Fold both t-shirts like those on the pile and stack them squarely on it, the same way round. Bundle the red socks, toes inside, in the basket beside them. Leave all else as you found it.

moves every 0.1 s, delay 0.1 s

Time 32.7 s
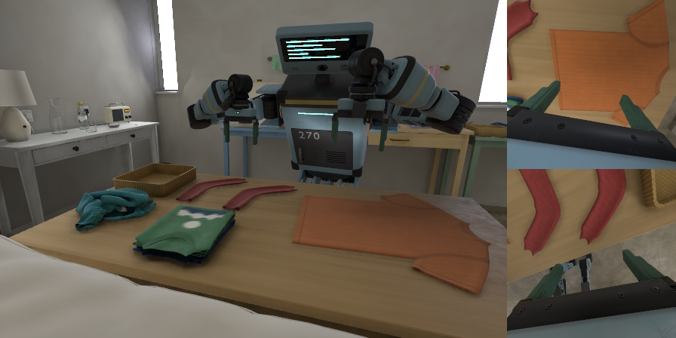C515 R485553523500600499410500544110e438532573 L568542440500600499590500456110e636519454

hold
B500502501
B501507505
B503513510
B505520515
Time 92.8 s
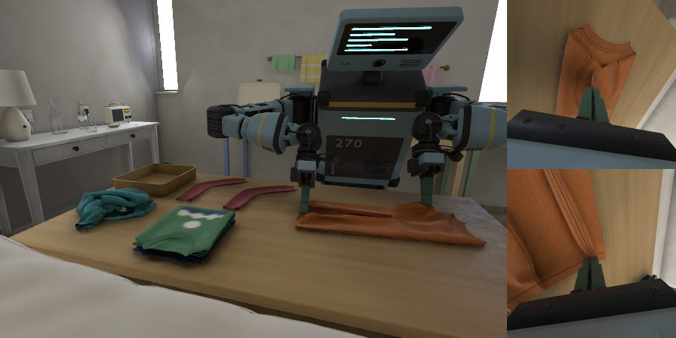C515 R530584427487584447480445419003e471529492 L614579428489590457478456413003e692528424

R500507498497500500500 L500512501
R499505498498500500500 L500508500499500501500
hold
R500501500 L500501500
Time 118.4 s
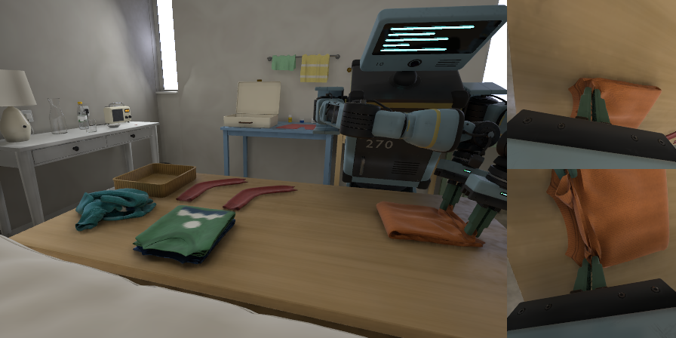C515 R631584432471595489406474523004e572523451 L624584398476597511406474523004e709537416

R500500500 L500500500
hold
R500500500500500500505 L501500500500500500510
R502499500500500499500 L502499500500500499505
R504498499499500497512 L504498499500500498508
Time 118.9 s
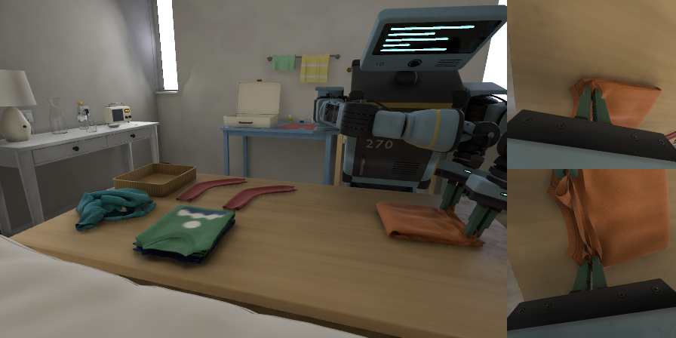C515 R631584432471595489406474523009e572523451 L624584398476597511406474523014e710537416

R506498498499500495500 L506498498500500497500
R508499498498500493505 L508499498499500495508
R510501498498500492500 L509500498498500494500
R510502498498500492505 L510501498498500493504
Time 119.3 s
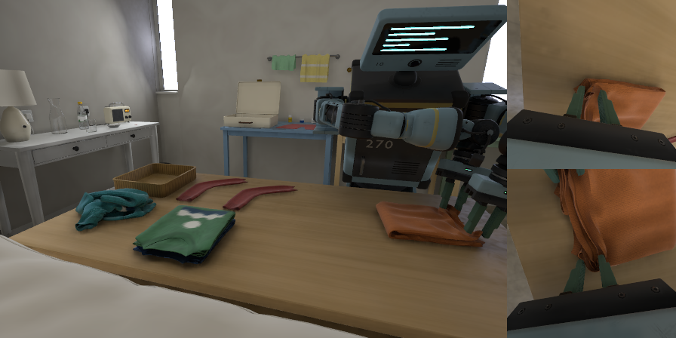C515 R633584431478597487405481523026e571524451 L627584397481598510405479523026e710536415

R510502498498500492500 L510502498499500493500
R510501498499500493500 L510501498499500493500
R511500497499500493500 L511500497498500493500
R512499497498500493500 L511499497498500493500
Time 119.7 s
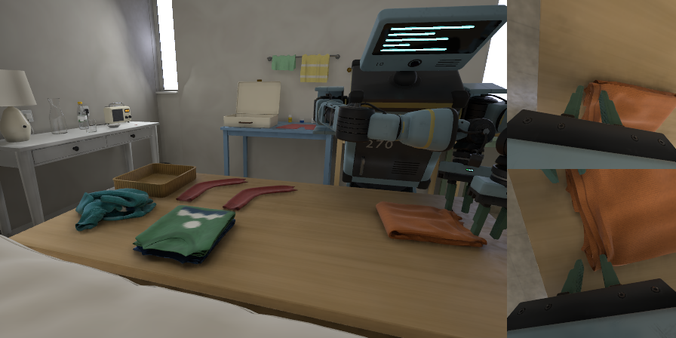C515 R638584430489598485403493524031e569526451 L631584396491599508403489523030e709534415

R509498498498500494500 L509499498499500494500
R506498499499500495503 L506497498499500495503
R502497499499500496500 L503496499499500496500
R501495500 L501495500
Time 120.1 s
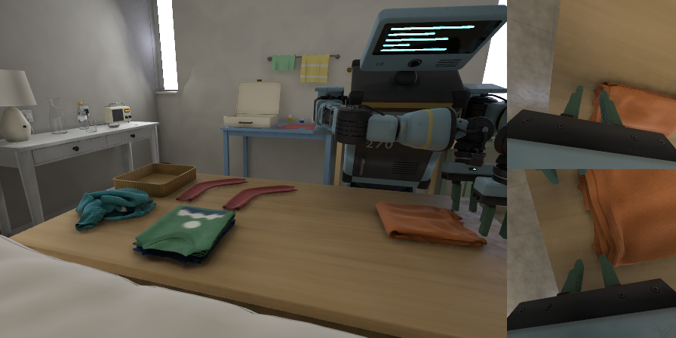C515 R642583429498598482403502524033e568527451 L635584395500600506403499523033e708532415

R500493501500500499500 L500493500500500499500
R500491501500500499500 L499491500500500499500
R498490500500500499500 L498490501
R498489500500500499500 L498489501499500499503
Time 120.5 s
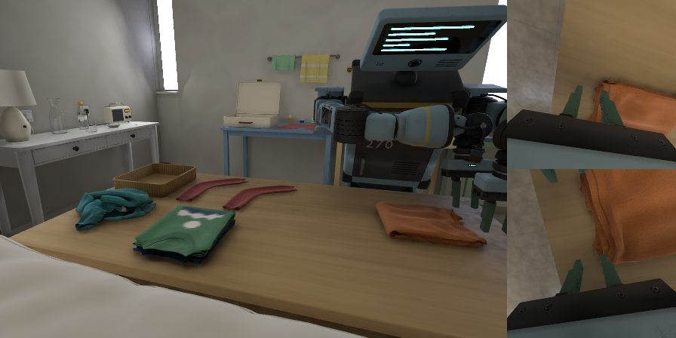C515 R642580429501598482403505524034e566526451 L635580395503600505403501523033e706530414

R498489500500500499503e495491500 L498489501
R498490501 L498490501500500499500
R498492501 L498492500
R499495500500500499500 L498495500500500499500
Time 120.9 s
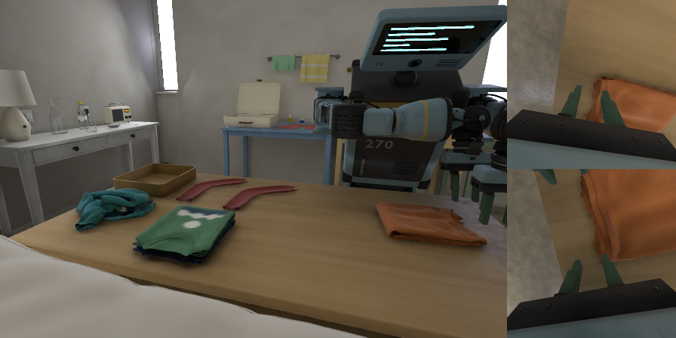C515 R641576429502598482403506524037e564523451 L634576395504600504403503523036e705528414

R499497500 L499497500
L500499500
R500500500
hold
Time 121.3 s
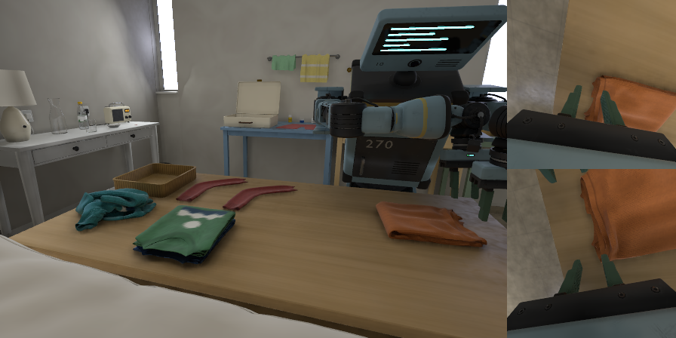C515 R640574430503598481403507524037e564523452 L634574395505600504403503523036e704527413

R499500500 L499500500
R494498501 L494498502
R488496502500499500503 L487496505500500499503
R480493504501499499500 L478494507
R473492506 L471493509499500498500e473493497
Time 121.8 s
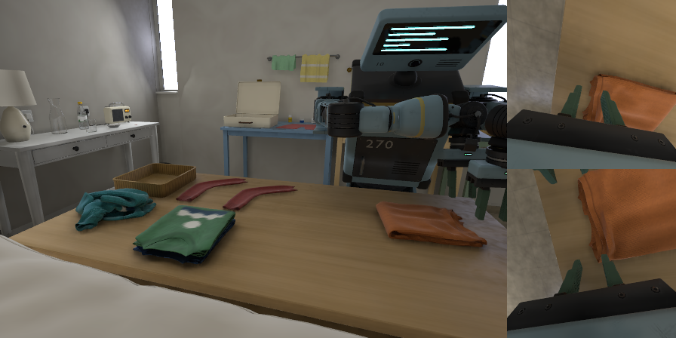C515 R638574430503598481403507523040e561523452 L631573396505600504403504523039e702527413

R470494506501500499500 L468493510e468490497
R470496506501500499500 L469495510500500498503
R470497506501500499500 L470497510500500498500
R470498506501500498503 L470498509
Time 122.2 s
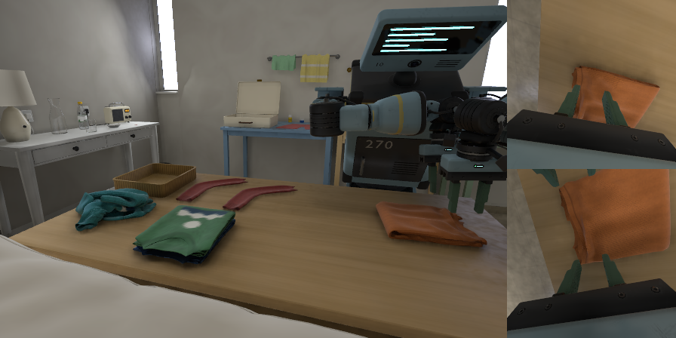C515 R624571433505598483403509523040e544523455 L616571401508600504403507523042e685524412

R470500506e468500512 L470499509499500499500
R470501506501500499500 L470501509499500498500
R470503506502500499500 L471504509
R470506506502500498500 L471507508500500498500
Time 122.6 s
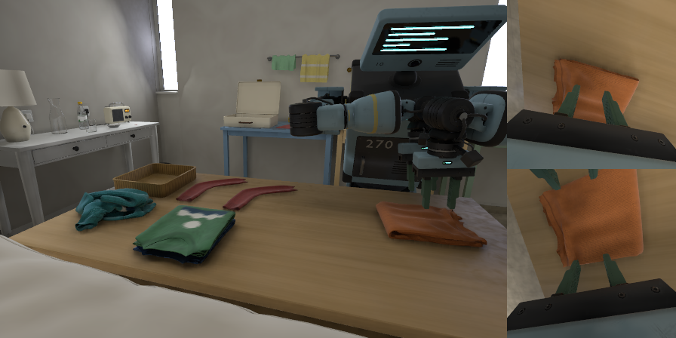C515 R612570436507598483403511523043e534523460 L605570404510599503403509523042e674523414

R470509506 L471508507
R470510506501500499500 L471510506499500499500
R473511505501500499500 L475511505499500499500
R477510504501500499500 L480510504
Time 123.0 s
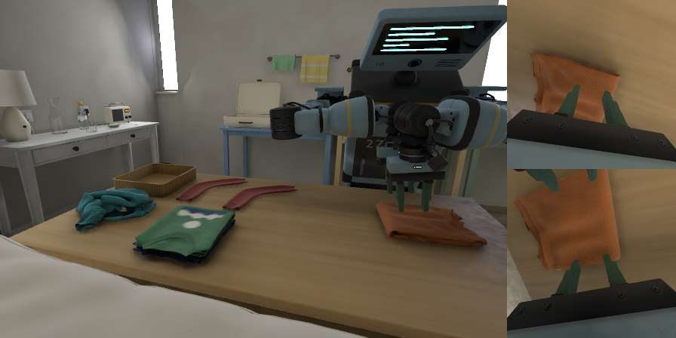C515 R599574439509598485404513523043e521527468 L592574407513599503403512523042e660525417

R483508503501500499500 L486508503500500499500
R490505502 L491506502
R495503501 L495503501
R498501500
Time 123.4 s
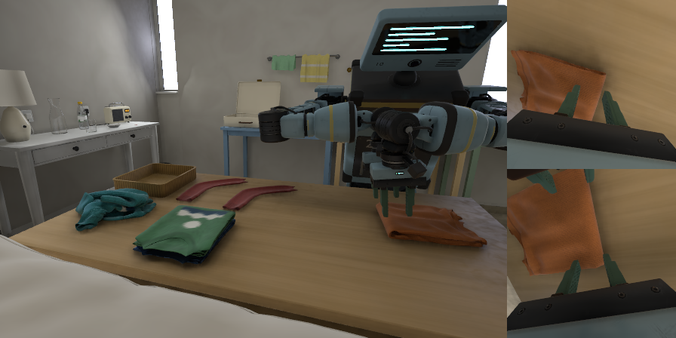C515 R591577440511598486404514523043e514530474 L585578409515599502404514523042e653526421

hold
hold
R500503500 L500503500
R500508500e498501501 L500508500
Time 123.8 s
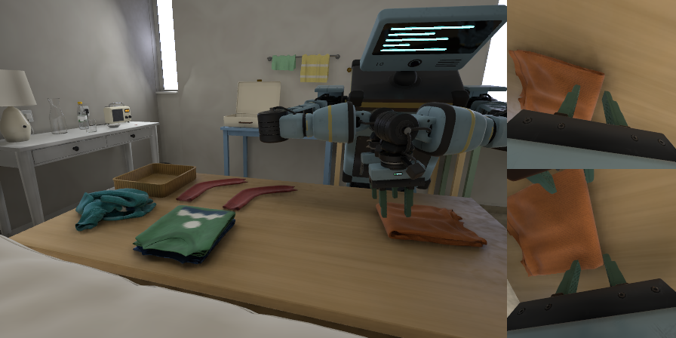C515 R591578440511598486404514523043e513530474 L585578409514599502404513523042e652526421

R499513500 L500514499
R498516500 L500516498499501499500e499504501
R498516500 L500516498
R498514500 L500513499
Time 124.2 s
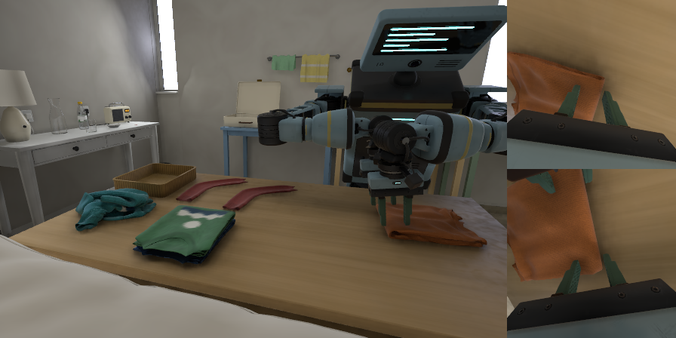C515 R590585440511599486404514523043e513533475 L585585408515599501404515524042e652529422

R499510500 L500510499
R500507500500500499500 L500507499
hold
L500501500
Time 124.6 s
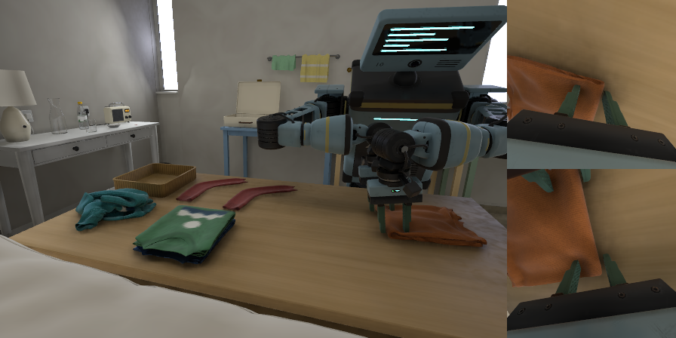C515 R590588440511598486404514523043e512535476 L585588408515599501404515524042e652531422

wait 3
R500501500 L500501500
R500502500 L500502500
R500503500
L500501500
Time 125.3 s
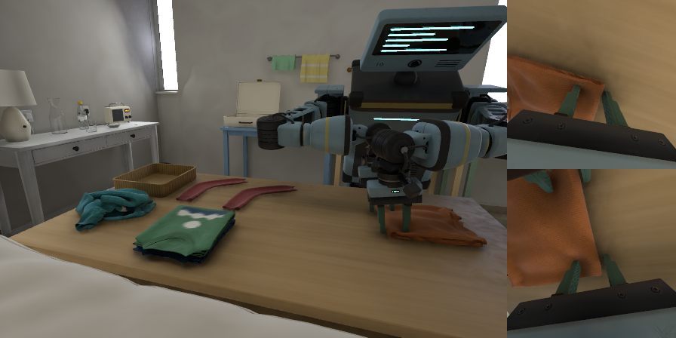C515 R590588440511598486404514523043e513535476 L585588408515599501404515524042e652531422

R500502500 L500502500
hold
hold
R500501499
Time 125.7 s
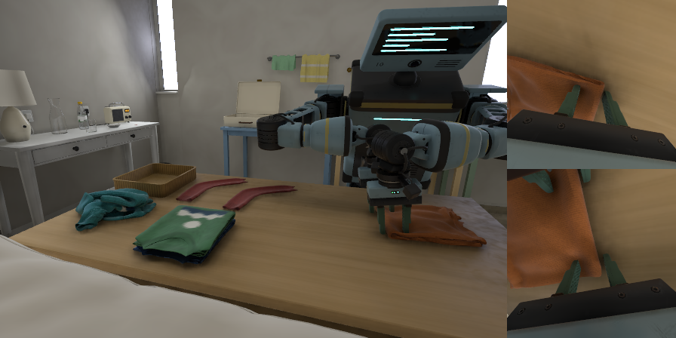C515 R590589440511598486404514523043e512536476 L585589408515599501404515524042e652531422

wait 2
R500501500
hold
L500501500
R500501500 L500502500
R501502500501500500495 L501502499500500501496
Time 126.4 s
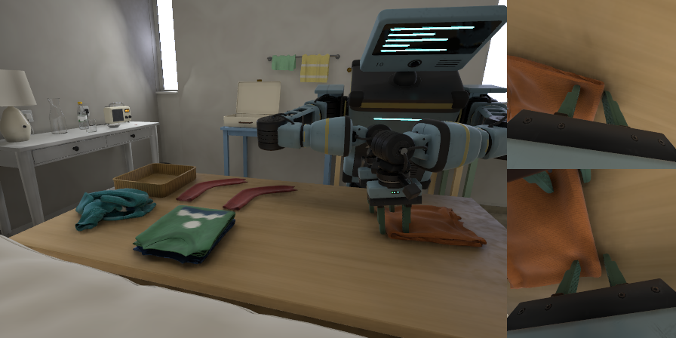C515 R590589440512598486404514523043e513536476 L585589408515599501404515524042e652531422

R502502499 L502501499
R502501499500500501493 L502501499500500500491
R502501500 L502501499
R502502500500500500492 L502502499500500500492
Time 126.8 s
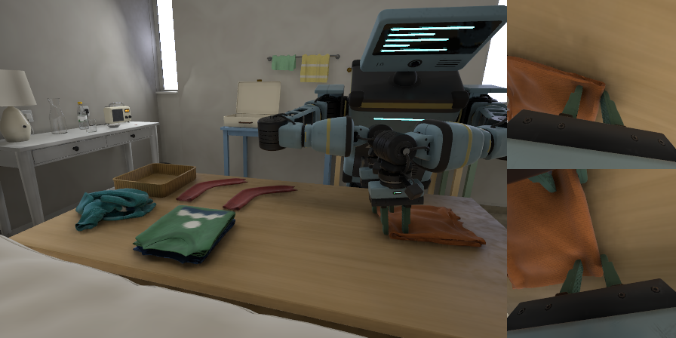C515 R591589440511598487404514523034e513536475 L586589408515599501404514524033e653531421

R502502499 L502502499
R502502499500500501496 L502502499500500500497
R502502499 L502502499
R502502500500500500493 L502502499500500500493
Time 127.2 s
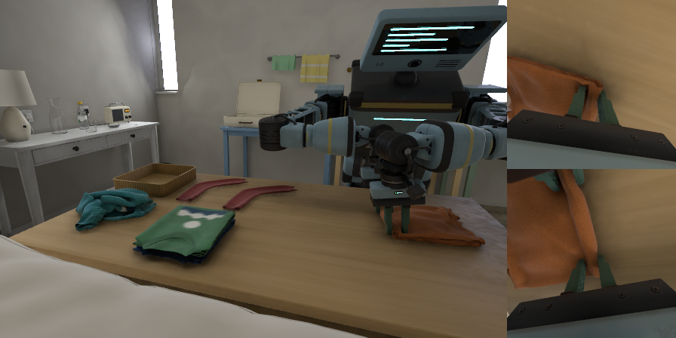C515 R592589440511598486404514523023e514536474 L587589408515599501404514524023e654531421

R502502500 L503502499
R502503500501500500495 L503502499500500500494
R502502499 L503502499
R502502499500500500494 L502502499501500500495
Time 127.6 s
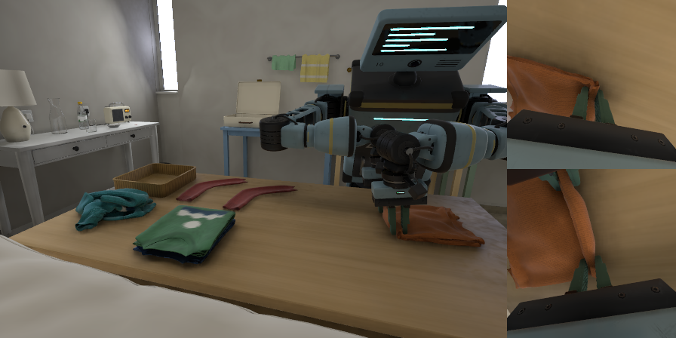C515 R592588439511598487404514523014e515536474 L588589408515599501404515523014e655531420

R503502500 L502502499
R503502500 L503503499500500500494
R503502500 L503502499500500500494
R503502499501500500495 L503502498
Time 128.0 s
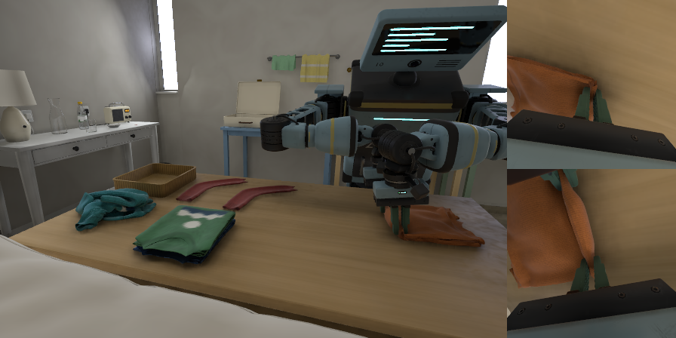C515 R593588439511598486404514523010e515536473 L588588407515599501404514523008e656531420

R503502499501500500495 L503503498
R503502500 L503503499
L502502499
R501502500
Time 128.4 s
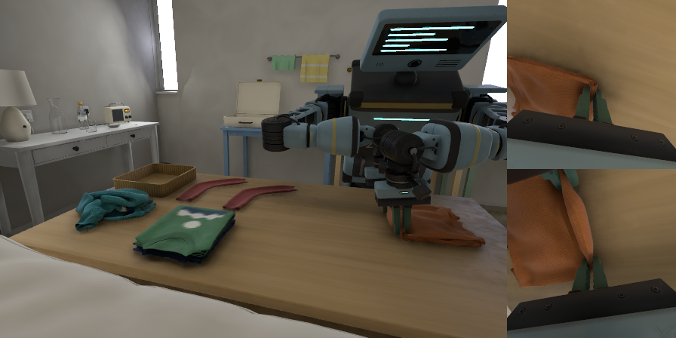C515 R594588439511598487404514523007e516536472 L589588407515599502404514523008e656532420

hold
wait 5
R502496500500500501500 L502497499500500501500
R503490500500500502500 L503491499
R505483500501499503500 L504483498500500502500
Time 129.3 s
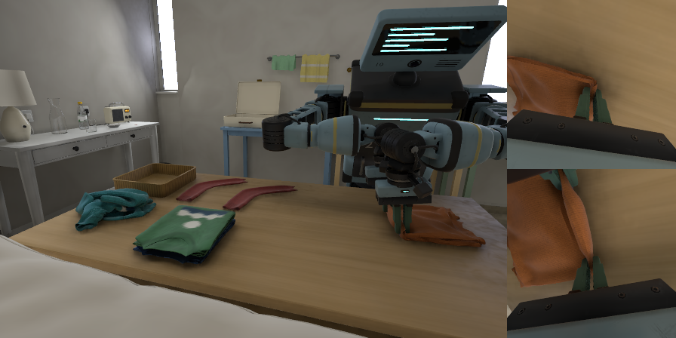C515 R595586439510599487404513523007e517535471 L590587407514599502404513523008e658531419

R505476500501500503500 L504476499501500503500
R505473499501500503500 L505473499501500504500
R505473499501500503500 L504473499501500504500
R506473499501500504500 L505473498501500503500
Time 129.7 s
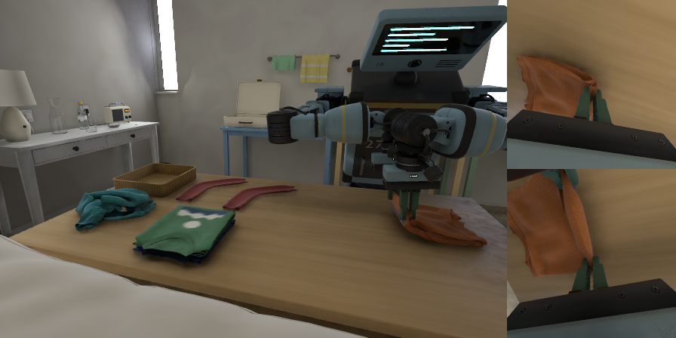C515 R596577439506599488403509523007e520530468 L591577407509600503403508524008e661528417

R507473500e513479491 L505473499500500502500
R507474500500500503500 L506473499500500502500e508484497
R506474499500500503500 L506473499501500503500
R506473499501500503500 L506474498501500503500
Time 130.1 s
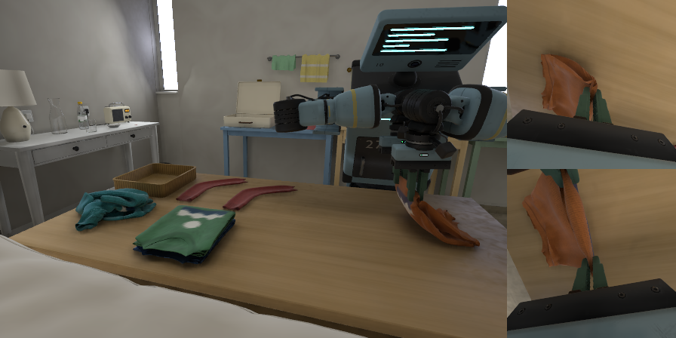C515 R600563438501599489403504523007e526519464 L594563406505600504403504524008e666520415

R506473499501500503500 L506474498501500503500e510482499
R504473499501499503500e510472499 L505473499501499503500e509476499
R501473500501498504500e507468501 L504472499500497503500e510480500
R499471500501496505500e507468503 L504472499501496504500e508488500
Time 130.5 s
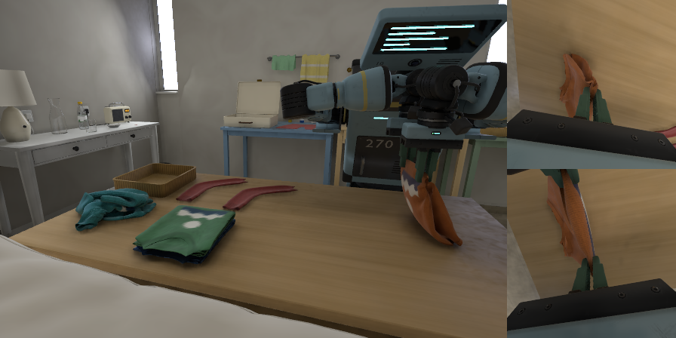C515 R601553438497599490402499522007e530511463 L596553406501600505403500522008e669514415

R497468499501494505500e507463506 L503468498501494505500e509486500
R496473500501493505500e505469507 L504472497501493505500
R495477499501493505500e505474507 L503476498501493506500
R494483498501491505500e504478507 L503484498500491505500
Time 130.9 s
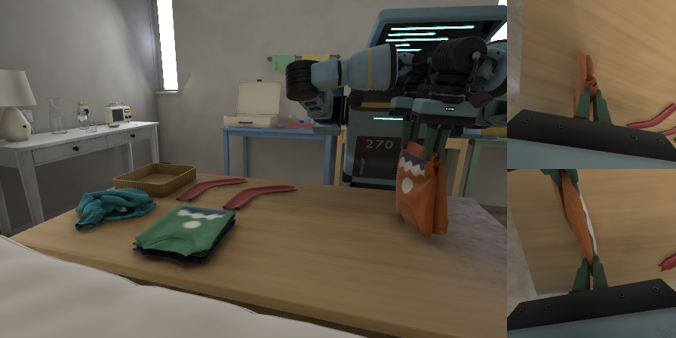C515 R600540438491599490401492513007e533497465 L598540405493600506401492514008e673508415

R493488498500489504500e501485506 L504489497499489504500
R492491497499488504500 L504492497499488503500
R491493496499488504500 L504493496499487503500
R491493495500488504500 L504493495499487504500
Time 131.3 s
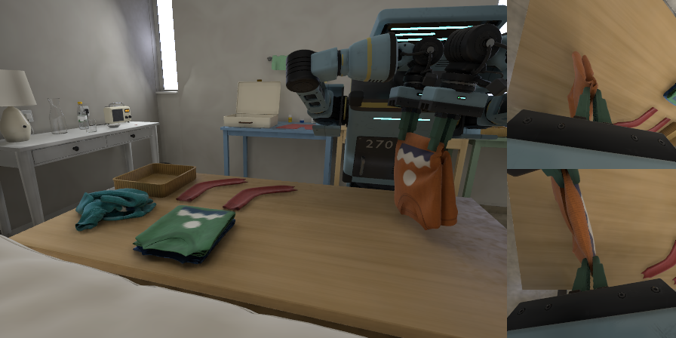C515 R597535436486598488401485496007e533490467 L599536404486599503401486497007e678506415

R491494494500487504500 L504493495499487504500
R490494493499487503500 L504494496499487504500
R489495493499487503500 L504495496500488503500
R489496493500487504500 L504496496500488503500
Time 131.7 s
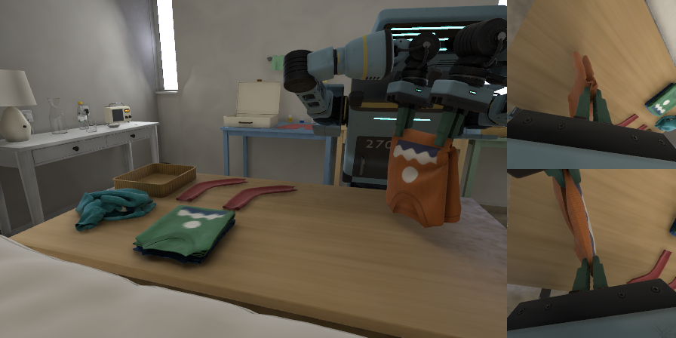C515 R592533434484597484405480478007e531490468 L601533402480598499404480478007e682506414

R490496492500488504500 L504497496499487504500
R491496492499488503500 L505497497499487504500
R492497492499487503500 L504497498499487503500
R493498492499487503500 L503497498499487503500e510495501
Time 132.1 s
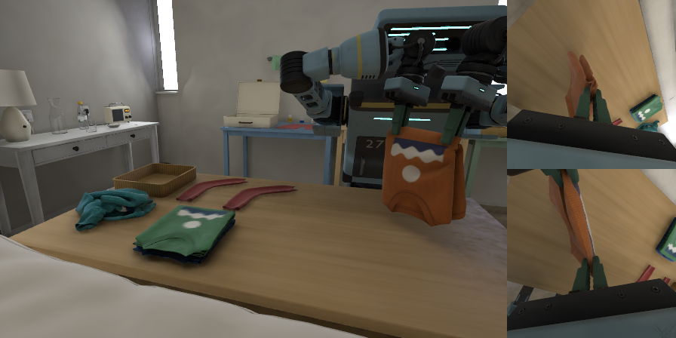C515 R588531430482596480412475460007e529491469 L603531400475597494412475461007e687506414

R493498492499487503500 L503497498498487503500
R494497492498487503500 L503497499498487502500
R494497491498487502500 L503498500498487502500
R494498491498487502500e493500505 L503498500498487502500
